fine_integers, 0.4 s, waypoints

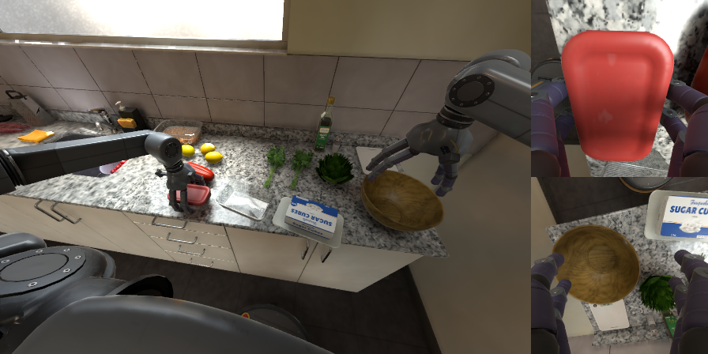R 581 -242 253, 0 0 -100, 0 100 0, 151, tips 22 -87 176, 22 87 176, -22 87 176, -22 -87 176. L 447 459 21, -1 -4 -100, 99 15 -1, 96, tips 22 60 176, 22 -55 176, -22 -56 176, -22 56 176. Camera 126 26 627, 65 22 -73, 32 -95 0
58088,-24159,25311,-3,-31414,7,15130,2211,-8743,17599,2211,8723,17606,-2211,8723,17606,-2211,-8723,17606,44696,45926,2087,20358,23678,-547,9576,2211,5961,17616,2211,-5535,17639,-2211,-5584,17644,-2211,5555,17630

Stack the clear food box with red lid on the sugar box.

58114,-24162,25289,-4,-31414,6,15130,2211,-8739,17601,2211,8718,17607,-2211,8718,17607,-2211,-8718,17607,44702,45927,2104,20356,23677,-541,9192,2211,5465,17620,2211,-5645,17644,-2211,-5613,17648,-2211,5562,17631
